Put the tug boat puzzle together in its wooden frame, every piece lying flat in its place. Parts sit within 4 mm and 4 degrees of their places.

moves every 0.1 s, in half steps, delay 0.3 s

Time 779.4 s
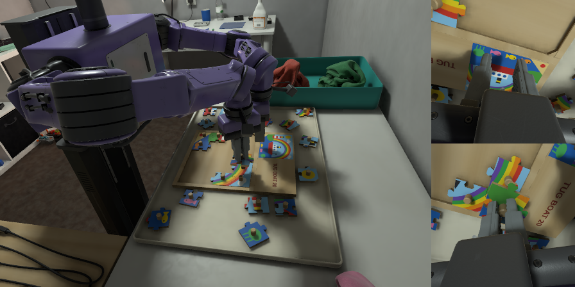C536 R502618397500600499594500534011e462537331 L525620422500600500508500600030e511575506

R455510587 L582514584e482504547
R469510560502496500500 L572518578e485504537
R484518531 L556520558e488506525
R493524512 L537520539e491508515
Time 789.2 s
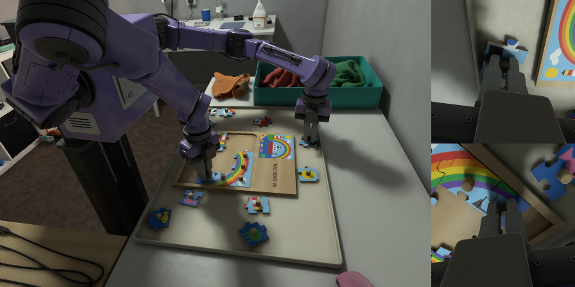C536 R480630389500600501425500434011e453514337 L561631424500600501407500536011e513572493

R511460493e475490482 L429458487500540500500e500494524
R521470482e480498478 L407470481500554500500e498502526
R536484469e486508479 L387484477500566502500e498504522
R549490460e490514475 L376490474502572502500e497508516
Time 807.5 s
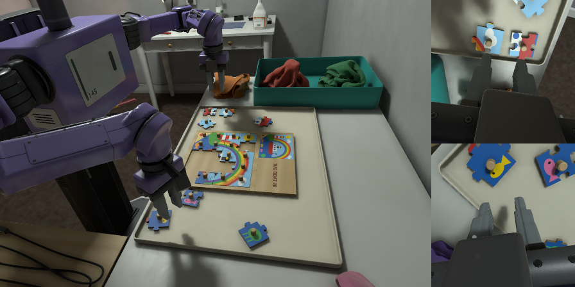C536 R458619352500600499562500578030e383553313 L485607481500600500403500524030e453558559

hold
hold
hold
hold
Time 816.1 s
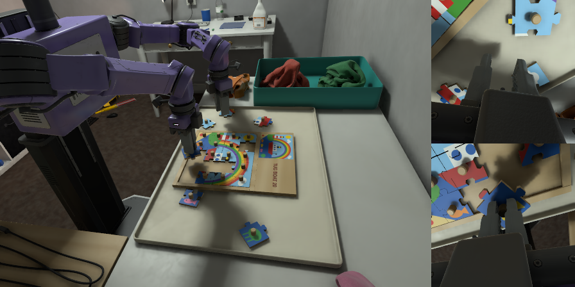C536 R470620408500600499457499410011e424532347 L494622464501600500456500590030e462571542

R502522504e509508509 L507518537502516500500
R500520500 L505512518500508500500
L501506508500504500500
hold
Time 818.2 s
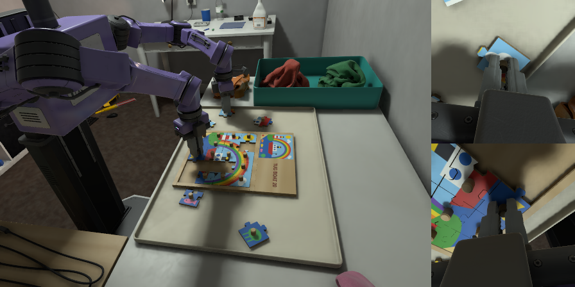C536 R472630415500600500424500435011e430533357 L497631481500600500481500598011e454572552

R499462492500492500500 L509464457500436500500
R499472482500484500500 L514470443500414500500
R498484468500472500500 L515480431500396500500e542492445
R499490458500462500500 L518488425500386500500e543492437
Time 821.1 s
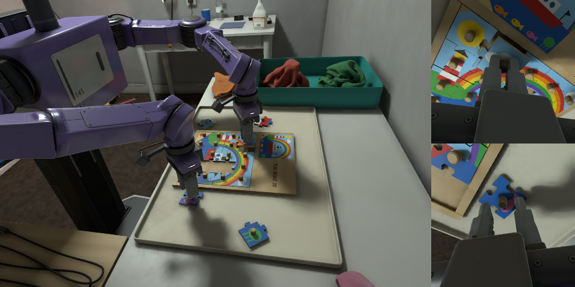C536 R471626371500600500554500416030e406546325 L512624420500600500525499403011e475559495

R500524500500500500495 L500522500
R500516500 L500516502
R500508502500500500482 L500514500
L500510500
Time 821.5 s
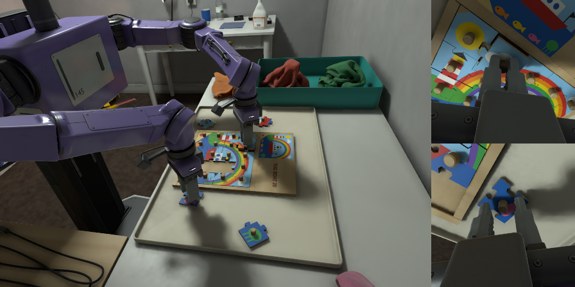C536 R471629371500600500553500416030e406547325 L511627420500600500526500403011e475560495

R498504500 L500508500
hold
hold
R498480500 L500500500500500500519
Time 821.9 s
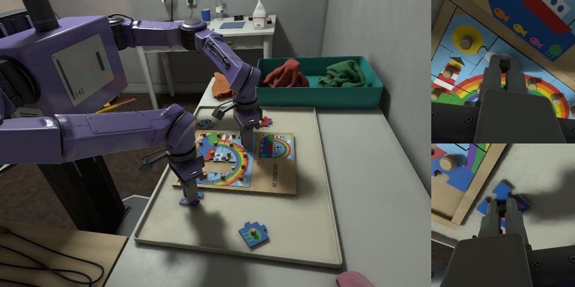C536 R471631371500600500554500416011e407547326 L512630420500600500526500403011e474561494

R498458502500502500500e490488495 L500496500
R501446512500514500500 L500480500e500500506
R500454526500532500500 L502462502
R499464544500556500500 L507460515
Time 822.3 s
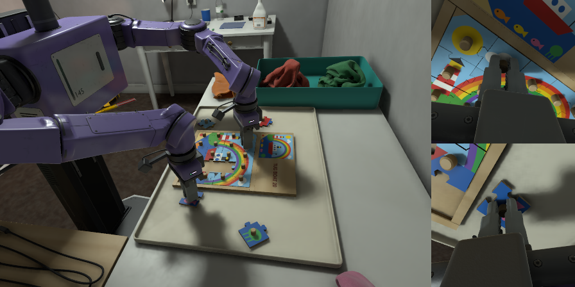C536 R471630371500600500553500416011e406546325 L512630420500600500526500403027e474561494

R500472558500574500500 L514468531
R501482568500588500500e535466535 L524482554
R500490576500596500500e539466541 L533488571
R498498580500602500500e543468547 L542494583
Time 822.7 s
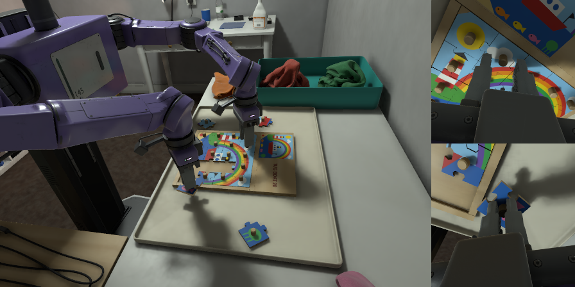C536 R471621377500600500532500405011e408540328 L512624422500600500526500403030e475559497

R498502580502602500500e542462553 L543494590
R498504574502596500500e538466553 L545500594
R499504564502586500500e534470553 L543502594
R500504550500566500500e525478542 L541510587
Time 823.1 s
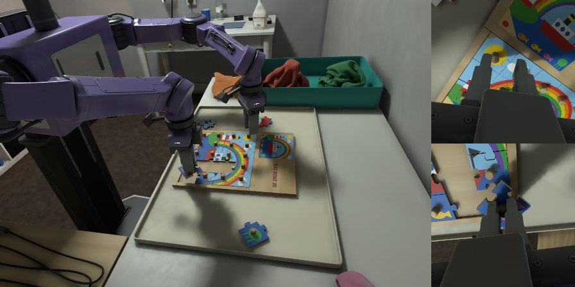C536 R471620389500600500480500402011e414536334 L517622433500600500526500403030e475558505

R499506534500546500500e518486529 L538514579
R499516518500524500500 L530518560
R500522506 L519518540
R500520500 L509514519
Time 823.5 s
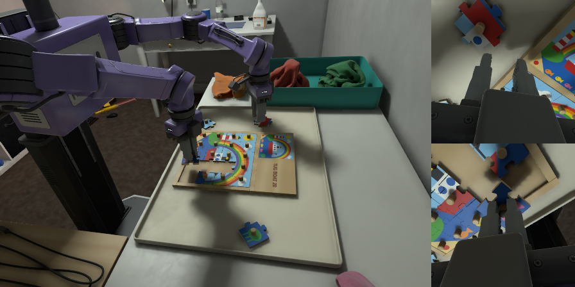C536 R470621402500600500429500430011e421529345 L526623452500600500526500403030e474559518

L503506508
hold
hold
hold
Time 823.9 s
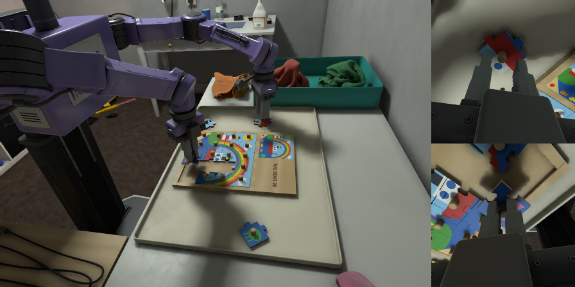C536 R470624403500600500424500435011e423530346 L529626459500600500526500403030e473560520

R498510500 L500512498
R498522500500498500500 L500522498
R498526500 L500528498
R500522500 L500524500500500500495
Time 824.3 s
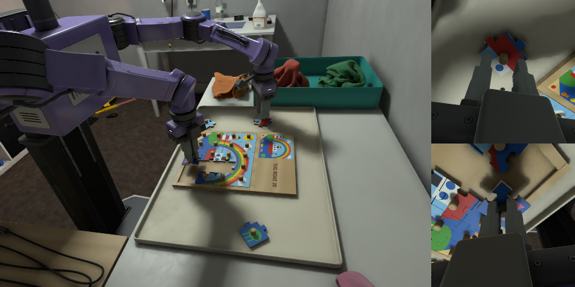C536 R470624403500600500424500435011e423530346 L529626459500600500526500403030e473560520

R500516500 L500516500
R500514500 L498508500500500500477
R500510500e502512496 L500504500
R500508500
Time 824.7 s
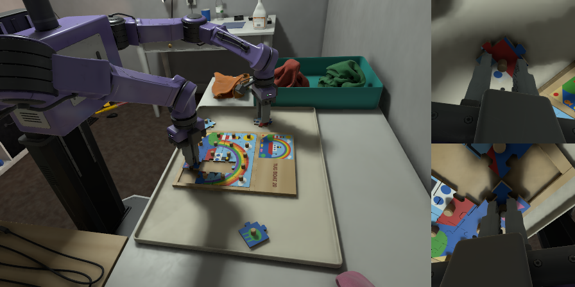C536 R470628403500600500425500434011e424532347 L529631459500600500526500403025e473562519

hold
hold
hold
R500500500500500500519 L500480502e497498508
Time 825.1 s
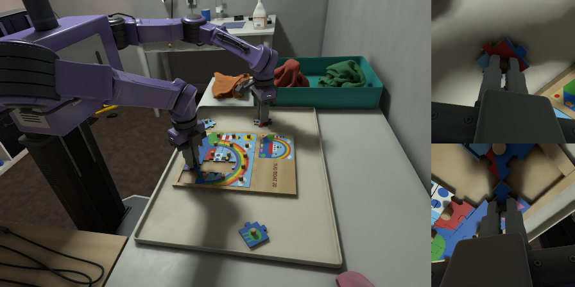C536 R470630403500600500425500434011e424534346 L529631459500600500526500403011e473562519

R500496500 L498458500500504500500e499490508
R500480500 L489444487500518500500
R500462498 L476448472500538500500
R507460486500496500500 L459460453500566500500
R516468471500490500500 L449470438500590500500e503502482
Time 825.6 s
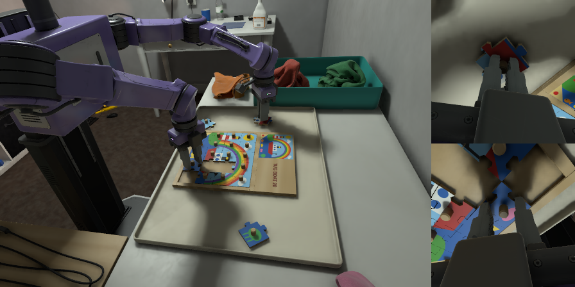C536 R470630403500600500424500434030e424534346 L529628459500600500526500403011e473561520

R530480448500484500500 L439482425500608500500e504512474
R541486431500480500500 L434488419500616502500e505518464
R548490417500476500500 L430492416500620500500e505512460
R551492412500474500500 L428494414500622500500e503518454
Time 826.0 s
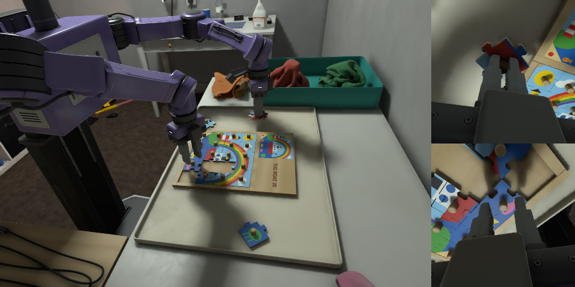C536 R472623400500600500427500432030e421531344 L522619450500600500481500402011e474560518

R555494410500474500500 L428498416500622500500e502522450
R555496410500474500500 L430500414500622500500e500522442
R555498408500474500500 L430504416500622500500e499522438
R555500408498472500500 L430504416500622500500e495524435
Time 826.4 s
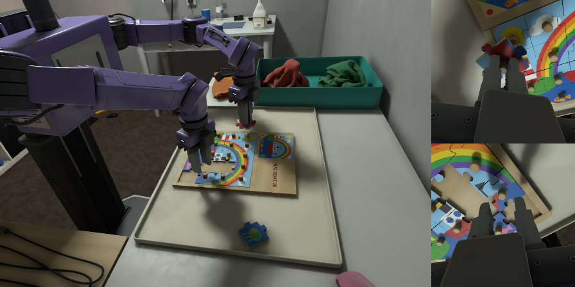C536 R481621385500600500438500421030e418536338 L509618434500600500418500443011e475563509

R555502408500472498500 L428506416500622500500e491528431
R555504408500474498500 L430508416500620500500e488526427
R555506408500474498500 L436510423500614500500e483530431
R553508410498474500500 L443508429498602500500e483524439
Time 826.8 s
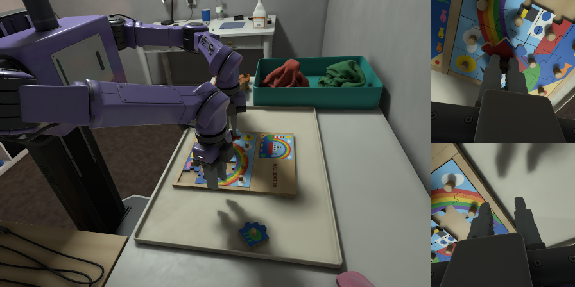C536 R492621368499600500453500412030e419541337 L497619418500600500402500517011e474567498

R550512418498474500500 L456508448498578500500e486518453
R546516425498476500500 L469508464498554500500e488512467
R536518445498482498500 L483516483500528500500e491514483
R525518462498488498500 L492522493e493518491
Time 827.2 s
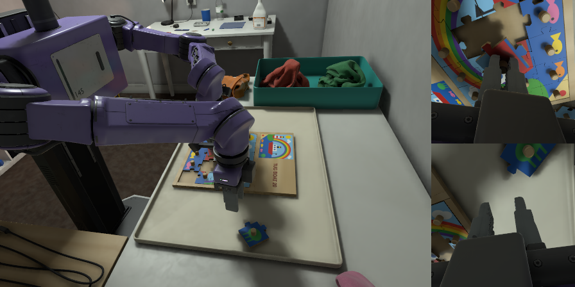C536 R502622352499600501468501405030e422548339 L485620404500600500436500577011e471571486

R513512481 L500518500500502500500
hold
hold
hold
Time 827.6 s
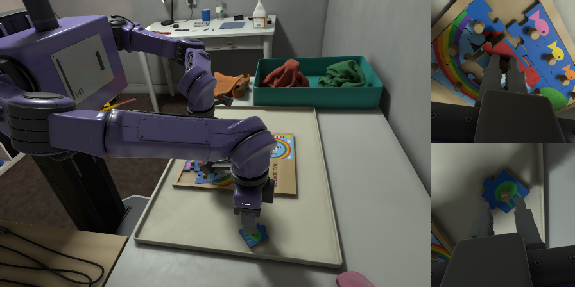C536 R508626342499600500479500402030e426553344 L482623401500600500451500587011e470574484

R500500500
R500502500 L500502500
R500512500 L498512500
R500524502 L498522500
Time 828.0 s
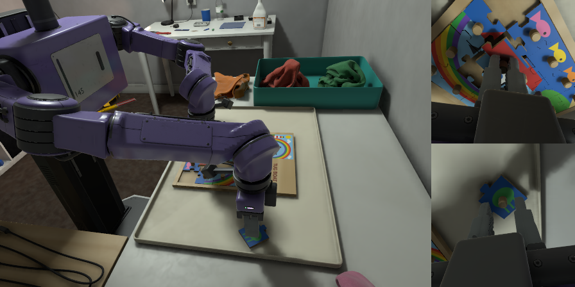C536 R508626341500600500479500402030e426553344 L482624401500600500451500587011e470574484

R500528502 L498524500
R502524502500500500495 L500522500
R502514500 L500516502
R500508500500500500480 L500514502
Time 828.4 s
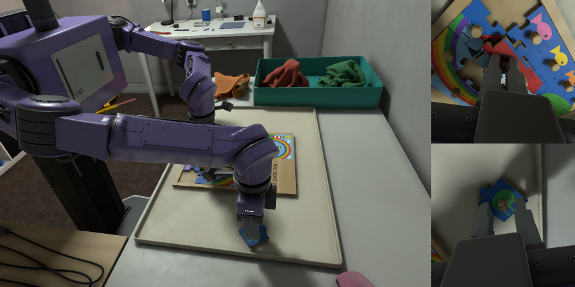C536 R508629341500600500479500402030e426554344 L482626401500600500451500587011e469575484

L500510500
R498502500 L500508500
hold
R500504500
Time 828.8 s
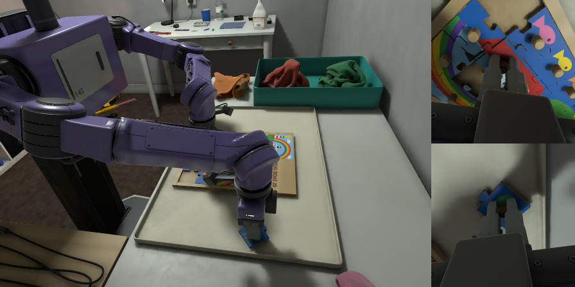C536 R508631341500600500479500402011e427556345 L482630401500600500451500587011e469577484

hold
hold
R500480500 L500500500500500500519
R498458504 L500496500
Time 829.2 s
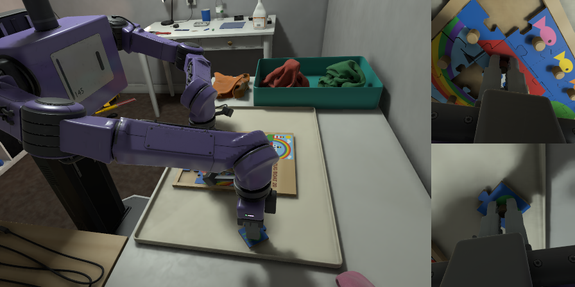C536 R508631341500600500479500402011e427556345 L482630401500600500451500587011e469577484

R487440519500506500500 L500480500
R467440540500514500500e469454464 L500462504e506484502
R445454568500526500500e455450454 L498458524e510486523
R427470591502534500500e451448456 L496466550e514492549
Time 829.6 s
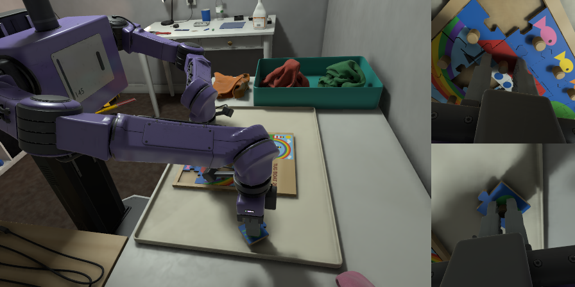C536 R508627342500600500479500402011e426554344 L482630401500600500451500587030e469577484

R411484612502540500500e454446466 L496478584e518496584
R404492623502544502500e462448477 L495484614500498500500e518496612
R400498627500546502500e473454490 L494490638e510496635
R400502627502546502500e484456501 L493494650e497496646
